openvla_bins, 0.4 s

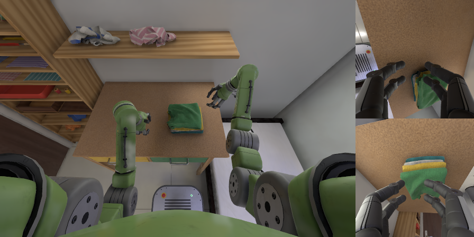R 201 -105 778, -42 36 83, -13 88 -45, 40, tips 19 -28 146, 18 28 147, -18 28 147, -18 -28 146. L -179 35 713, 4 21 98, 10 -97 20, 40, tips 18 28 146, 18 -28 147, -18 -28 147, -18 28 146. Base. Head 0 57. Camera 1614, 0 -54 -84

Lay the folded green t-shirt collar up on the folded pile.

132 132 122 130 129 128 93 128 125 128 128 130 128 128 130 128 128 125 128 122 128 127 127 128 128 92 128 130 128 128 126 128 128 125 128 128 131 128 128 128 128 128 128
